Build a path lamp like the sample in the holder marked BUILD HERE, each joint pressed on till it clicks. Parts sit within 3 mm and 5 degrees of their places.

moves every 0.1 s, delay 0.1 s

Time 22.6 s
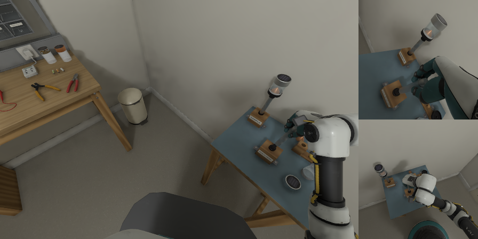C553 R604615320501600504523496597009t515535624i524557625m504560625r490543556l478542551e591619234

R495501501
R495503501500500499500
R497504501
R498504500
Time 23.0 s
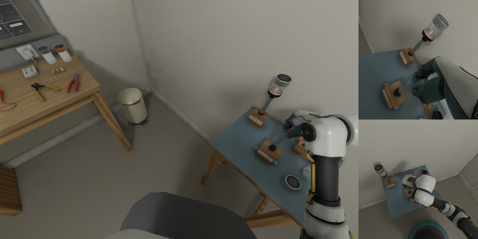C553 R603616320501600504522495597009t513535624i524556625m505561625r490543556l478542551e588620235

R499503500
R499503499
R499504499
Rt504532485
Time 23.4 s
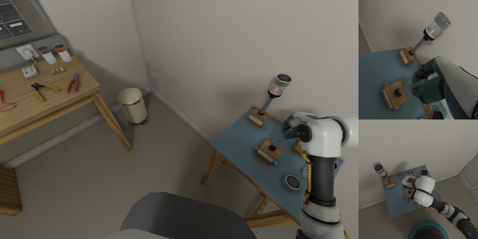C553 R603618320502600504522495597009t513534624i524556625m505561625r490543556l478542551e587621234

hold
R498500500
hold
hold
